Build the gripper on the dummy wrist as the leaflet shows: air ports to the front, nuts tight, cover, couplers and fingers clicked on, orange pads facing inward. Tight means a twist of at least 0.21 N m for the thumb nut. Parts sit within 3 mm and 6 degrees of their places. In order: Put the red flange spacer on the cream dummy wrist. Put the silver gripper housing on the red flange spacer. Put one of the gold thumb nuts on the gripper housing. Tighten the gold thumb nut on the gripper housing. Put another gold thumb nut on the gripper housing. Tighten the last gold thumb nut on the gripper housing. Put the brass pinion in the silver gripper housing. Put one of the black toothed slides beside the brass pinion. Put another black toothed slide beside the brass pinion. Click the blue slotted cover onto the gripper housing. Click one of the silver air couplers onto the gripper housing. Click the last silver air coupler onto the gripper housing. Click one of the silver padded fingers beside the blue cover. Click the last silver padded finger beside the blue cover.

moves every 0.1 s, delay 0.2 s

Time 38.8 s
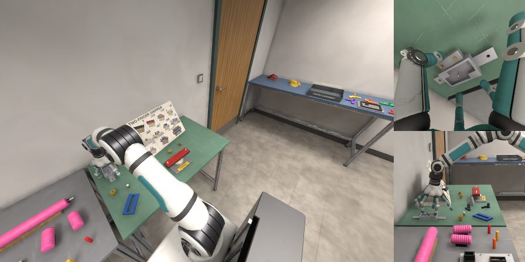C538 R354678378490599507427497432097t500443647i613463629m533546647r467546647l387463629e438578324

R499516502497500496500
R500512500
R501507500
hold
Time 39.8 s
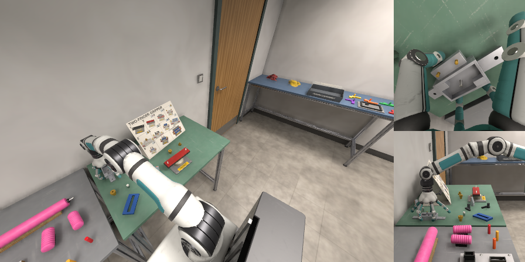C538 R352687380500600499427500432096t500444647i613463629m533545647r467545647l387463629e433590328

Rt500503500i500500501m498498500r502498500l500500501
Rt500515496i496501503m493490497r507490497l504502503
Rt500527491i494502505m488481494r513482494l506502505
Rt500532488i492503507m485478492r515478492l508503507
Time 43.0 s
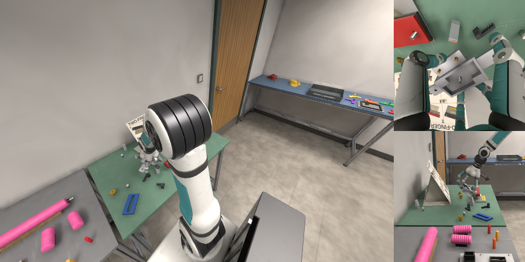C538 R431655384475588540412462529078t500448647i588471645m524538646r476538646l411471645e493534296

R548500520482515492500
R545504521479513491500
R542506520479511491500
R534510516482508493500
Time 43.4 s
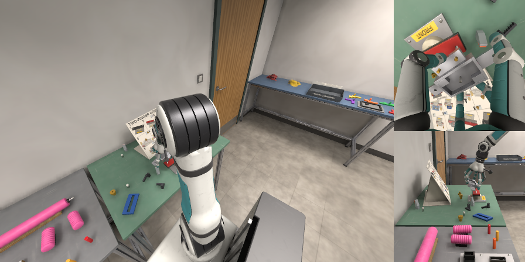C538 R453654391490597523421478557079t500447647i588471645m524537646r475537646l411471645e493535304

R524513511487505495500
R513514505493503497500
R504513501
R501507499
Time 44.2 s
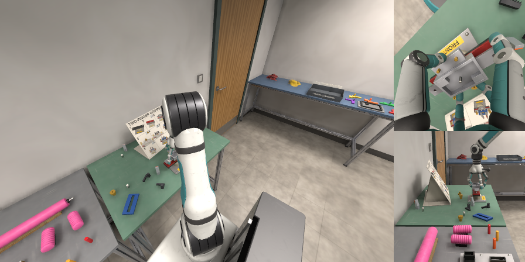C538 R466663397500600500428500569079t500447647i588471645m525537646r474537645l411471645e491541319

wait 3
R500503500t500537487m510474493r491475494
R500505500
R500507500
R501498499
Rm510476495r493477495
hold
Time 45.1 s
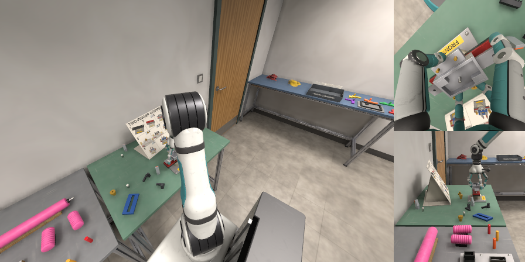C538 R466663398500600500428500569079t500445646i588471645m525536645r473536645l411471645e491541319

hold
hold
hold
R501499499500499500500
hold
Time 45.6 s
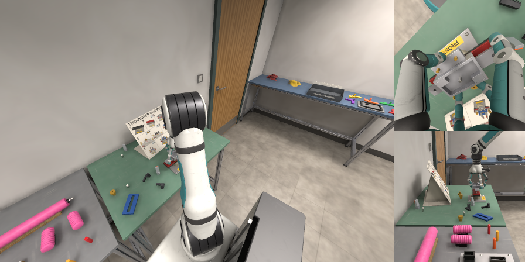C538 R466663397500600500428501569080t500446646i588471645m526536646r473536646l411471645e491541319

hold
R500499500
R499499501500500499500
R497499501
R498501501500499499500
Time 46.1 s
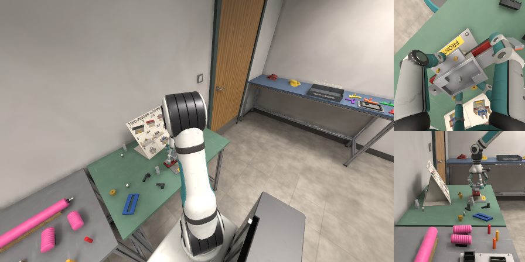C538 R466663397501600500427501568080t500446646i588471645m527536646r473536646l411471645e491541319

R500503500
R500503499500500500500
R500502499
R501503499
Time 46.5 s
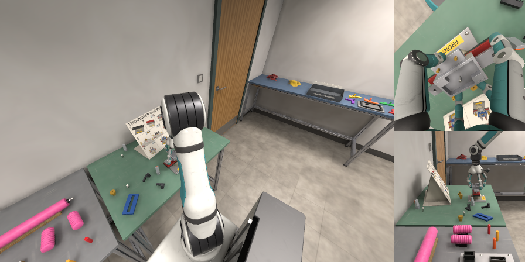C538 R465664397502600499427502568081t500446646i588471645m527536646r472536646l411471645e490541320

R501503499
R501503499
R501503499
R501503499
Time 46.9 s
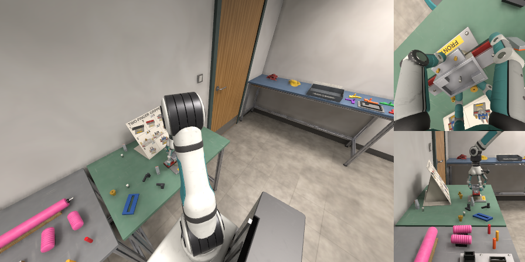C538 R465666397502600499427502568081t500446646i588471645m527536646r472536646l411471645e490542321

R501498499
hold
hold
hold
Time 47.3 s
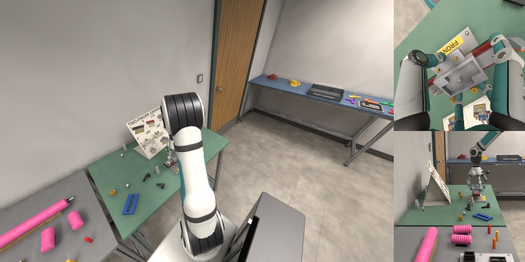C538 R465667397501600499427502568081t500446646i588471645m527536646r472536646l411471645e490542321

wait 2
Rt500536488m505477494r496477494
R500499500t500518497m502489498r499489498
Rt500499500m500500501r500500501
Rm501500500r499501500
R501499499m501501500
Rt500501500m502501500r498501500
Rt500499500i503499499m502502500r498502500l497499499
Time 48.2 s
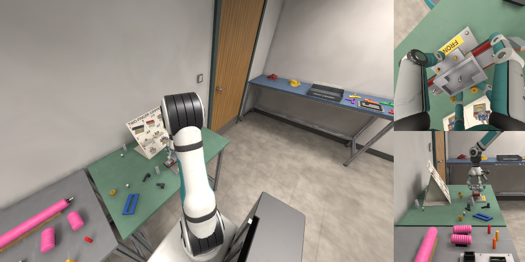C538 R465667398502600499427502568085t500443647i589471645m528538646r472538646l411471645e490542321

Rt500496500i506498497m505505500r495505500l494498497
Rt500495500i512496493m507509500r494508500l488496493
Rt500497500i513496492m505507500l487496492
Rt500501500i516495489r498504500l487496491
Ri512496492m500501500l490497493
Rt500503500i509497493l492497494
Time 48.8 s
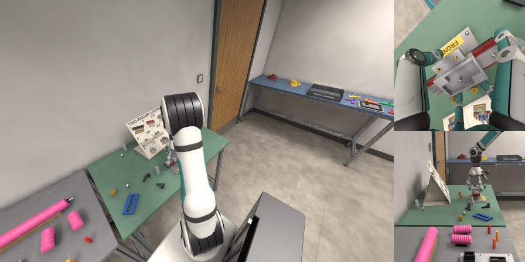C538 R465667397502600499427502568100t500439647i601467638m534545646r466545646l398467638e490542321

Rt500503500l494498495
hold
Ri504499496
Ri504499496l497499497
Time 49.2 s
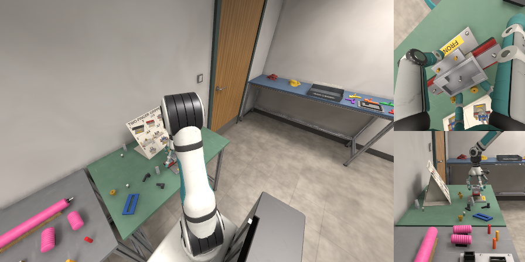C538 R465667397502600499427502568099t500442647i610464632m533546646r466546646l388464630e490542321

hold
R500500498i504499496
Ri504499496
hold
hold
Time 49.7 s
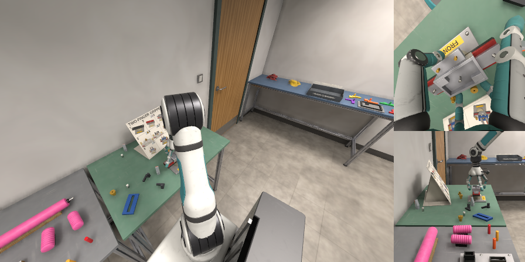C538 R465667397502600499427502568098t500442647i610465632m533546646r466546646l388464630e489542321

R500490500
R500481500
R501481499
R501486499
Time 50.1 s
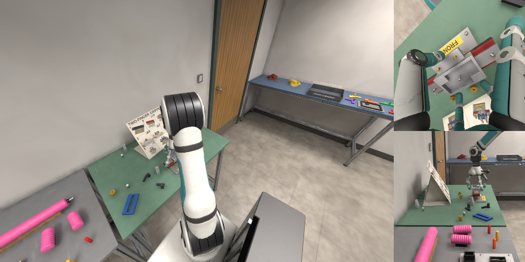C538 R465663397502600499427502568098t500443647i610465632m533546646r466546646l388463630e490541319

R501491499
hold
hold
hold
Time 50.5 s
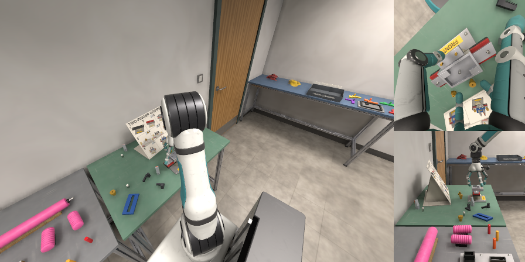C538 R465660397502600499427502568098t500443647i610465632m533546646r466546646l388463630e491540317

Rt500499501i502499498m501502501r499502501l500500499
Rt500491502i496501503m506508502r494508502l506502505
Rt500481502i486504510m512517502r488517502l516505511
Rt500475500i479507513m516522500r484522500l521507513
Rt500479499i482506509m514519498r486519498l518506509
hold
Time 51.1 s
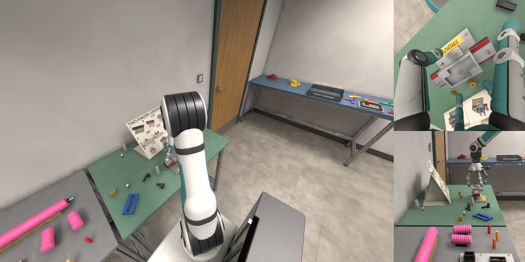C538 R465660397502600499427502568126t500429649i600468640m542558649r458558649l401468640e491540318

Rt500491498
hold
Rt500498499
R501498499t500507500i497501500m498497500r502498500l502501500
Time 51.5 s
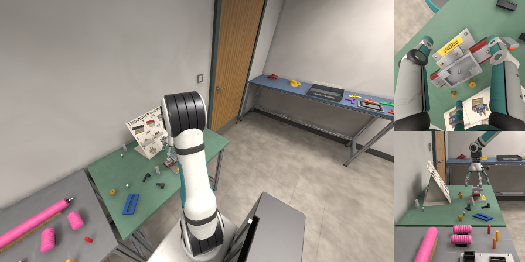C538 R465660397502600499427502568158t500410647i585473647m553572647r447572647l416472647e491540318

R501496500t500511500i494502500m496495500r504495500l506502500
R500493500t500512500i491503500m494492500r506492500l509503500
R500491500501499501500t500509500i490503500m494492500r506492500l510503500
R498491501501498501500t500507500i490503500m494492500r506491500l510503500
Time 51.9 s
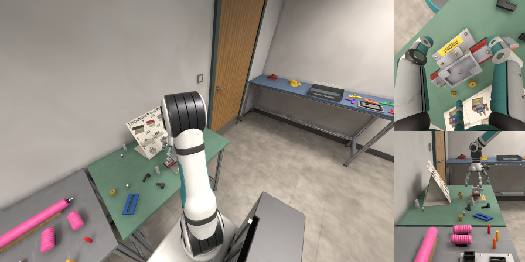C538 R465659397502600499427502568152t500418647i581474647m550568647r450569647l419474647e491540317

R497492503502497501500t500505500i490503500m494492500r506491500l510503500
R494495505504495502500t500504500i489503500m494491500r506492500l510504500
R493497506505494502500t500505500i489503500m494491500r506492500l510504500
R492499507505494502500t500506500i489504500m494491500r506492500l511504500
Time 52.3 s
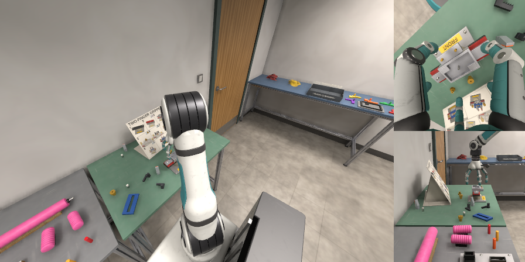C538 R464655399500600502424499565128t500427647i568478647m542558647r458558647l432478647e491539315

R491499508506493502500t500507500i489504500m494491500r506491500l511503500
R491499508507493502500t500508500i489504500m493491500r506491500l511503500
R491499508507493502500t500508500i489504500m493491500r507491500l511503500
R491499509507492502500t500509500i489504500m493491500r507491500l511504500
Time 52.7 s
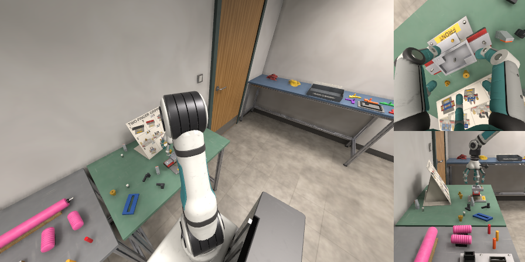C538 R460655402497599510418492557107t500434647i555482647m535548647r465548647l444482647e491539315

R490499509507492502500t500509500i489504500m493491500r507491500l511504500
R490500508506493502500t500509500i488503500m493490500r507490500l511504500
R491500508506493502500t500509500i488503500m493490500r507490500l511504500
R491499508507493501500t500510500i488504500m493490500r507490500l512504500
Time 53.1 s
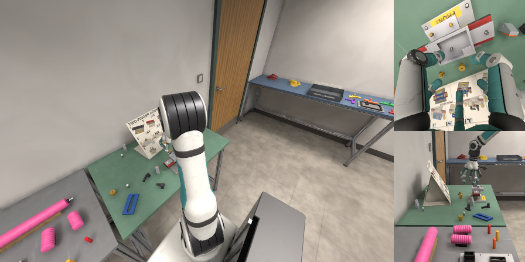C538 R455655407493598519413484546082t500445647i542487647m527537647r473538647l457486647e490539315

R491499508508493501500t500511500i490504500m493490500r507490500l512503500
R491499508507493501500t500511499i495502499m496495499r504495499l506502499
R491499508507493501500t500511499i496501499m497496499r504495499l505501499
R491499509507493501500t500511500i498500500
